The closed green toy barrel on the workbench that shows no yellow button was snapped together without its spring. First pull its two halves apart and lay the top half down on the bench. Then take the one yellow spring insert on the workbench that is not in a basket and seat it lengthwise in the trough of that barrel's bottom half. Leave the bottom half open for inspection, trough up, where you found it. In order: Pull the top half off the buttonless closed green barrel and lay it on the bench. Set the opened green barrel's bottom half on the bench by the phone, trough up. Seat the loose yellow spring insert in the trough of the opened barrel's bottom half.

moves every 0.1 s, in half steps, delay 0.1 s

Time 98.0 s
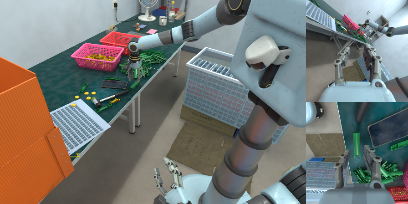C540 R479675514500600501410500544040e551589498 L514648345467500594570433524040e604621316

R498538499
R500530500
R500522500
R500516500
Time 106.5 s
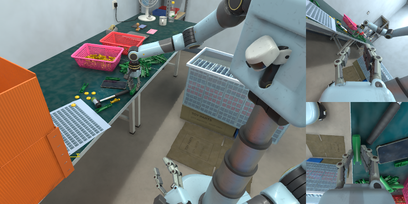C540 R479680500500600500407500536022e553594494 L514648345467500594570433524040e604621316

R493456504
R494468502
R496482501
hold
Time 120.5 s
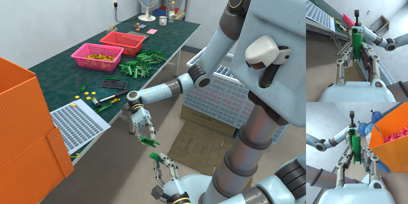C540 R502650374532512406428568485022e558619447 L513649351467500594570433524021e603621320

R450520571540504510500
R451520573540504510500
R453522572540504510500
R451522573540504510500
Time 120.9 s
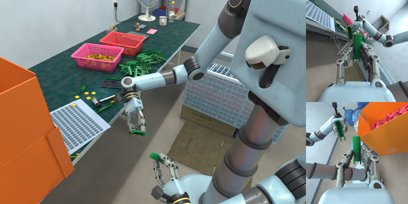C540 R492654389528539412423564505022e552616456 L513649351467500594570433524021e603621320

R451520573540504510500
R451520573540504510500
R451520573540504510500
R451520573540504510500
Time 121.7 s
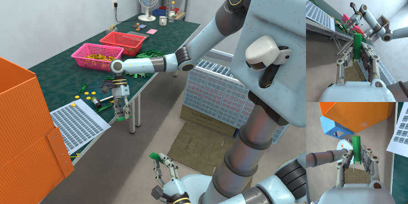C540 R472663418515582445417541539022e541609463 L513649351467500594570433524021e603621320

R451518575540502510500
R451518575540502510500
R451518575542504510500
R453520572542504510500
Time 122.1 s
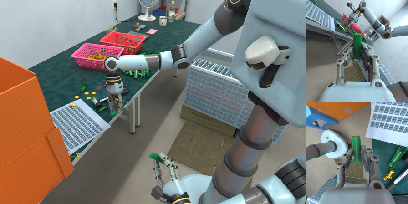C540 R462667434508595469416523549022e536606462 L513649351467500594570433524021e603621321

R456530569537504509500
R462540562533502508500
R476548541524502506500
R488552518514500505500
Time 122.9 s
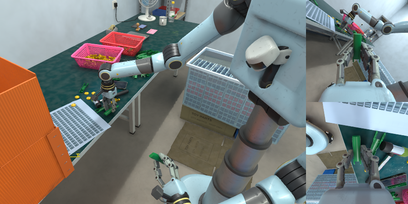C540 R451683451500600500417500555022e526602453 L513649351467500594570433524021e603621321

R501510498
R501508498500500500515
R501508498500500500510
hold
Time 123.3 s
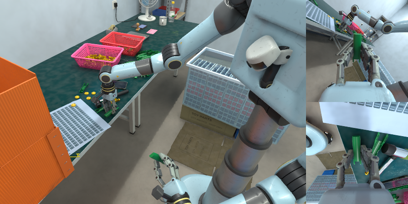C540 R451685451500600500417500555024e525601452 L513649351467500594570433524021e603621320

hold
R502500499
hold
hold
R502476499
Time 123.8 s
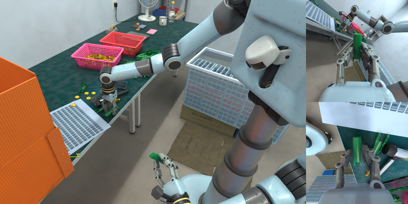C540 R451685450500600500417500555032e526601451 L513649351467500594570433524021e603621320

R503452497498500501500
R511434485491500498500
R523438469484498496500
R538454449473498493500
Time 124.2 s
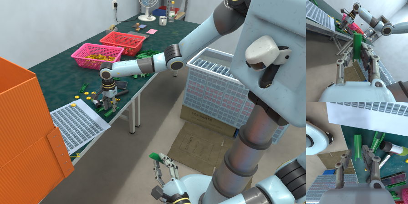C540 R452678449500600498417501555032e529603455 L513649351467500594570433524021e602621320

R551472433464496491510
R556484423460496488500
R556484423458496488500
R556484423458496488500
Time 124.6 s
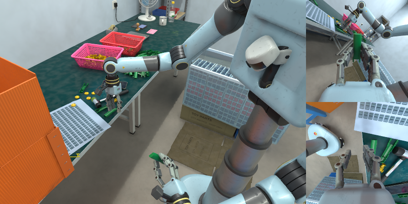C540 R460671437505597478416516552041e536606460 L513649351467500594570433524021e602621320

R556484423458496490500
R558484423458496490500
R559484425458496488500
R557484425458496488500
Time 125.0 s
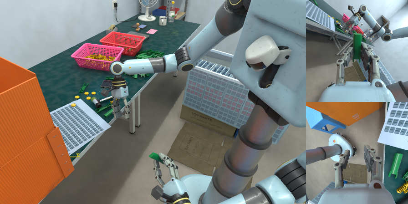C540 R472668422512587452416535542042e542609463 L513649351467500594570433524021e603621320

R556482423458496488500
R556482423458496490500
R559482425458496490500
R557482425458496490500
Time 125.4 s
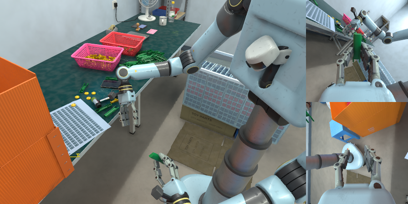C540 R483665407520569431419551528042e549613462 L513649351467500594570433524021e603621320

R557482425458496488500
R557482425458496488500
R557482425458496490500
R557480427458496490500
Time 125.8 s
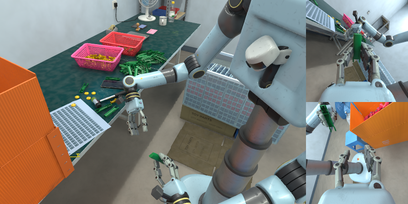C540 R494661393526546415422562509042e555616458 L513649351467500594570433524021e603621320

R558480429460496490500
R556480430460496490500
R554482430461496492500
R550486431467496492500
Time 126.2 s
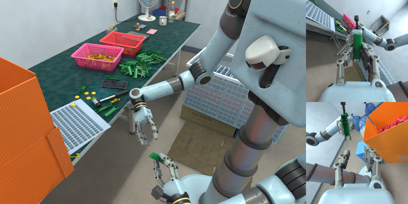C540 R506657378531519407427567489042e561620450 L513649351467500594570433524021e603621320

R543488433476498494500
R530492442486498495500
R519496456
R509500477
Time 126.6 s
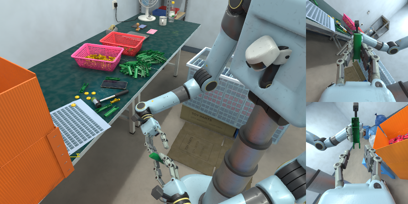C540 R515655365533500405430567476042e565622440 L513649351467500594570433524021e603621320

R504500491
hold
hold
hold
R504500491500500500496
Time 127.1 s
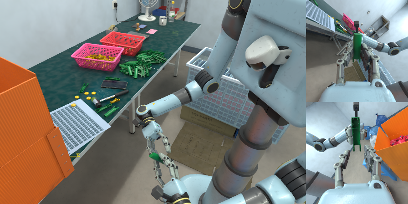C540 R516655361533499406430567475042e566622437 L513649351467500594570433524021e603621320

R508500481
R509500477
R508498481
R505500486
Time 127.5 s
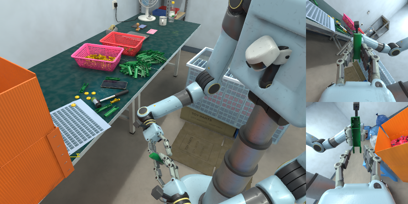C540 R517655358533499406430567475038e566622435 L513649351467500594570433524021e603621320

R504500491
hold
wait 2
R500498500500500500483
hold
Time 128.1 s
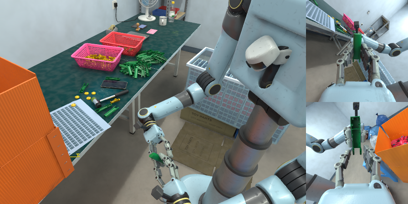C540 R518655357533499406430567475038e567622434 L513649351467500594570433524021e603621320

hold
hold
hold
hold
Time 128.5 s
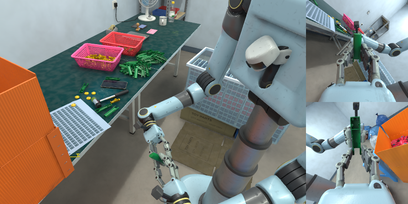C540 R517655357533500406430567475027e567622434 L513649351467500594570433524021e603621320

R502500499500500500494
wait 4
L500498500500498500518
hold
hold
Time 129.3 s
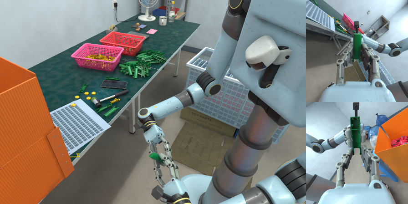C540 R517655356533500406430568476027e567622434 L513649351467500594570433524026e603621321

hold
hold
L500500500
R497498511 L502500493
R491498527 L508500481
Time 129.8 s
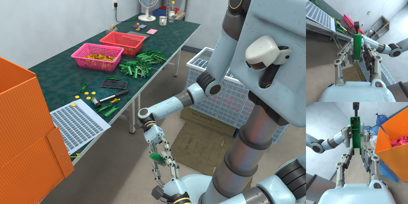C540 R518655357533500406430567475027e567622434 L513649351467500594570433525040e603621321

R484500550502500501500 L511500472
R482504565507500502500 L511500470
R480506582514500505500 L511498470
R480508598522500507500 L510500468
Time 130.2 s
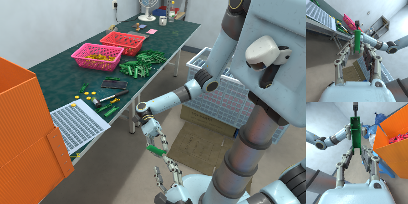C540 R514655367533503406429567478027e566622440 L515649346466500594570433525040e604621317

R479508611529502509500 L510500475
R478510615530502511500
R478510613530500511500
R478510613532500510500
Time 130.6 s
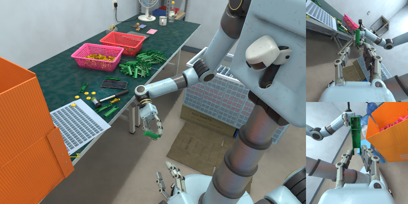C540 R510657389531524408425565492027e566619457 L516649342466500594570433525040e605621314

R478510613532500510500
R478510615531500508500
R478510615531500508500 L500498500
R476510616532500510500
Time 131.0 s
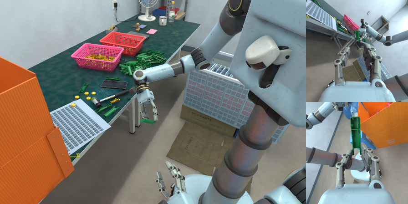C540 R505659412529545415421561506027e564612474 L516649342467500594570433525040e605621314

R478510615532500510500
R478510615532502510500
R478510615532502510500
R478510615534500510500
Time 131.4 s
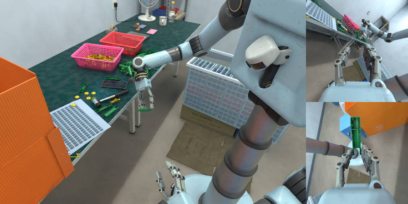C540 R501661435524564427417552519027e562603489 L516649342466500594570433525040e605621314

R476510616534500510500
R476508616534500510500
R477508618532502510500
R477508618532502510500
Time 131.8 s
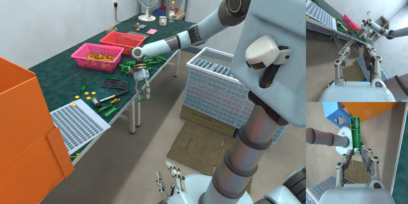C540 R496663459519580444413541529027e560593499 L516649342466500594570433525040e605621314

R477508618532500510500
R478508615534500510500
R477508618534500512500
R477508618534502512500
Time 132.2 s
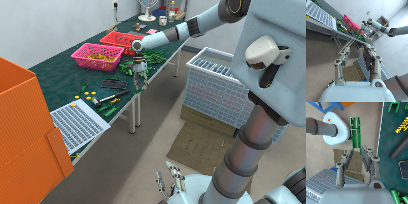C540 R491665482513592463411527537027e558584504 L516649342466500594570433525040e605621314

R477508618534502510500
R477508618534500510500
R478510613532500510500
R480514606530500511500
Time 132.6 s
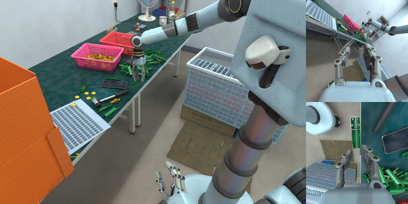C540 R486667506506598484410512542027e556580507 L516649342466500594570433525040e605621314

R485524586525502508500
R489536561520502505500
R493546535511500503500
R497550513507500502500
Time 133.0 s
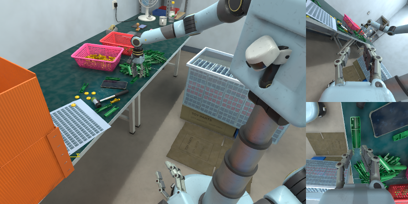C540 R483672522501600498410502543027e553582504 L516649342466500594570433525040e605621314

R500540500502500501500
R501522496
hold
hold
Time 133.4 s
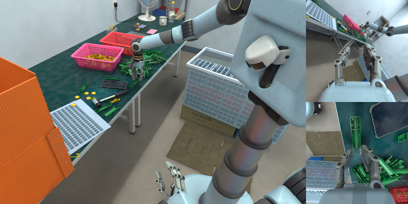C540 R483678523500600500410500543027e551588499 L516649342466500594570433525040e605621314

hold
hold
R501500498
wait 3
R500510500
R499520498
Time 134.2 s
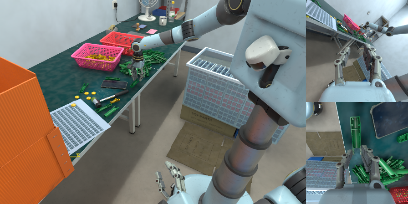C540 R483679523500600500410500543027e551588499 L516649342466500594570433525040e605621314

R501524498
R500518500
R500514500
R500510500
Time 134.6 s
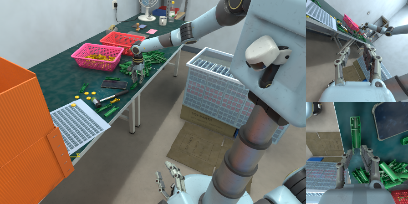C540 R483683522500600500410500543027e549590496 L516649342466500594570433525040e605621314

hold
R500502500500500500515
R500502500500500500511
hold
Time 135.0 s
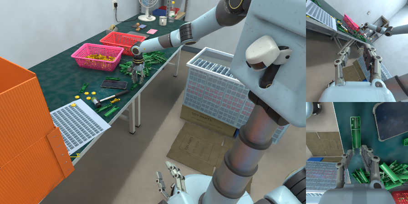C540 R483684522500600500410500543030e548591495 L516649342466500594570433525040e605621314

hold
R502498499
hold
hold
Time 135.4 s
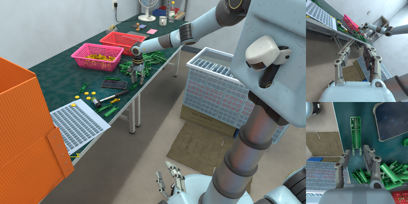C540 R483684522500600500410500543038e548591495 L516649342466500594570433525040e605621314

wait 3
R501498502
hold
hold
R500498500
hold
hold
R500480500
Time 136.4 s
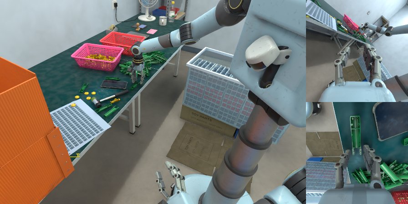C540 R483684523500600500410500543038e548590495 L516649342466500594570433525040e605621314

R497460497502498501500
R488454485508490508500
R479466468514480515528
R472478458518474520500
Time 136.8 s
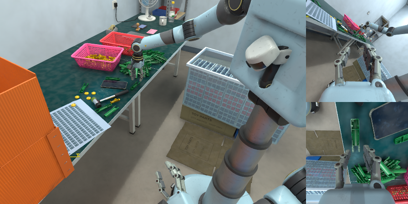C540 R481677521496600504408495539038e552587500 L516649342467500594570433525040e605621314

R470484456518472520500
R470488456518472520500
R470488456518474520500
R470488456520474522500
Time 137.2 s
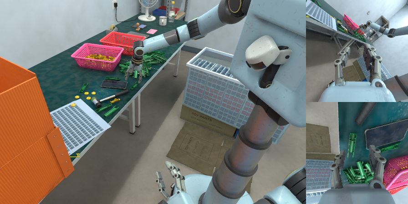C540 R475674512481597515404478519066e559587503 L516649342467500594570433525040e605621314

R469486454520472520500
R468488448517468516500
R465492445513466511500
R464498441509466504500
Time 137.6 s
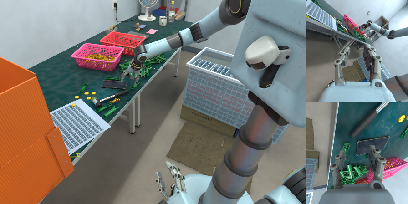C540 R469671503465591521406465496066e562590502 L516649342466500594570433525040e605621314

R466502441502464493500
R471506444498466484500
R472510449494470479500
R475512451493472475500
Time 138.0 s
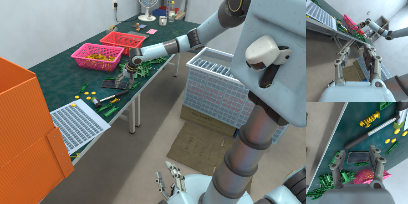C540 R462672491466593514408471473066e559597495 L516649342466500594570433525040e605621314

R477512450493472473500
R477510450493472473500
R477510452493472475500
R480510456493474475500
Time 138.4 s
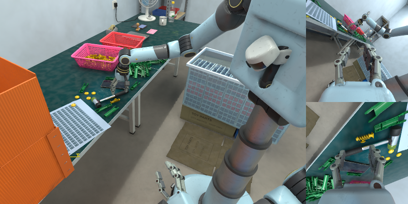C540 R457675481482598504411486456066e547601483 L516649342466500594570433525040e605621314

R484508461494478479500
R486506471496484485500
R491504482497488490500
R496500493498494494500
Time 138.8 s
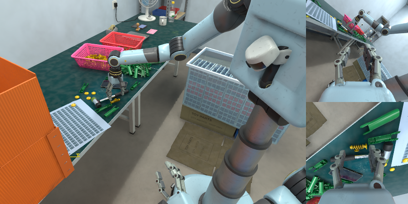C540 R454677474496600498417495444066e535600472 L516649342466500594570433525040e605621314

hold
hold
R502500499
hold
hold
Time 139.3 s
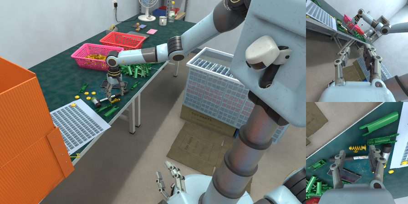C540 R454677473497600498418497443066e532600470 L516649342466500594570433525040e605621314

R500510500500502500500
R499520498
R499526498500502500500
R498522499
R500518500
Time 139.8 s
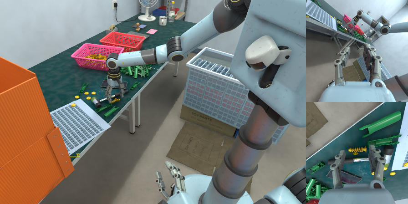C540 R454680473497600498417497444066e531600468 L516649342466500594570433525040e605621314

R500512500
R500506500
hold
hold
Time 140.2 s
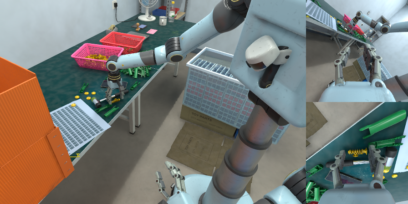C540 R454683473497600498417497444066e530599466 L516649342466500594570433525040e605621314

R500498500500500500485
hold
hold
hold
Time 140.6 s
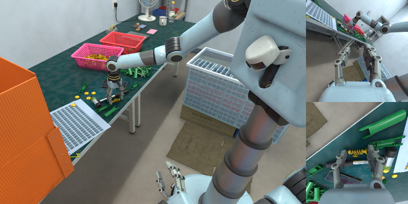C540 R453683473497600498417497444055e530599466 L516649342466500594570433525040e605621314

hold
hold
R502500499500500500495
hold
hold
R500498500
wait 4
R500478500501502502500
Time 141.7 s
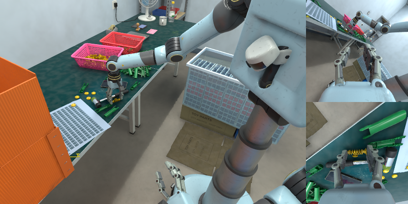C540 R454683473497600498417497444055e530599466 L516649342466500594570433525040e605621314

R501458502501504502500
R506456509498516507500
R510470516497528511500
R514484521496536516500
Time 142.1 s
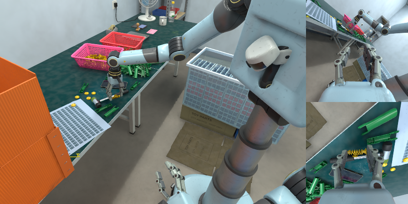C540 R454676474494600498414494450055e534600471 L516649342467500594570433525040e605621314

R512490522496538516500
R514494521496538516500
R512494522496538516500
R514494521496538516500
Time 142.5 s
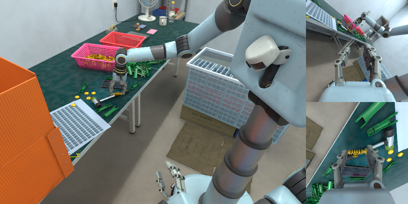C540 R457674478483598499405483475055e543601480 L516649342467500594570433525040e605621314

R514492521496538516500
R514492523496536518500
R512492522496536518500
R512494522496538516500
